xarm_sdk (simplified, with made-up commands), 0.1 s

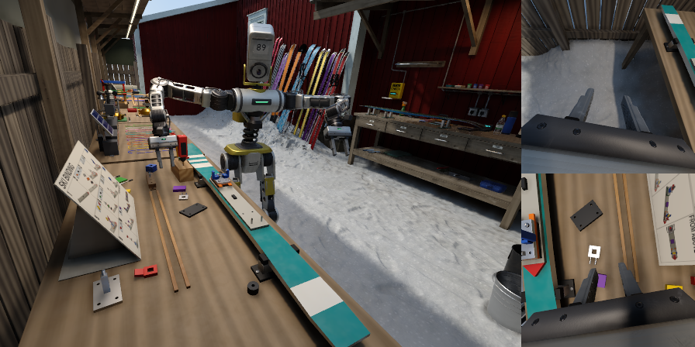R 287 -526 142, 41 5 -91, 12 -99 0, 38. L 575 171 224, 62 -18 -76, -28 -96 0, 50. Base. Camera 1368 -633 515, -83 43 -36, 44 90 6
right.set_servo_cartesian([286.7, -525.8, 142.3, -180.0, -24.1, 6.8])
right.set_gripper_position(291)
left.set_servo_cartesian([574.6, 170.9, 224.5, -179.9, -40.2, -16.2])
left.set_gripper_position(387)
base.move(0.0, 0.0, 0.0)

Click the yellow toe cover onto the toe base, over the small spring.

right.set_servo_cartesian([276.0, -554.1, 130.3, -180.0, -24.1, -12.2])
left.set_servo_cartesian([574.7, 171.2, 224.3, -179.9, -40.1, -16.2])
base.move(-0.1, 0.0, 0.0)
